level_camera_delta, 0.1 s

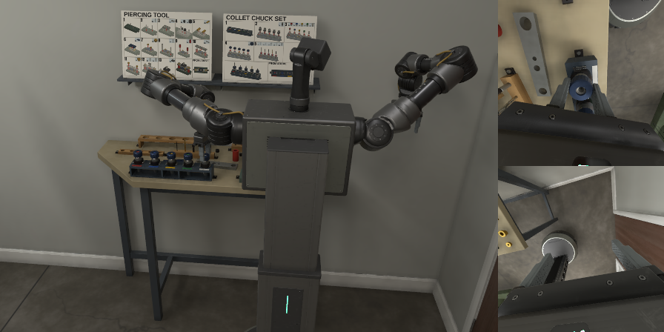R 651 743 1778, 0 100 0, 100 0 -10, 110. L -186 926 1862, 0 100 0, -42 0 -91, 40. Base. Camera 1032, 1 46 89, 100 -1 0

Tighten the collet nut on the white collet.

L500500500499540501515 B500500500
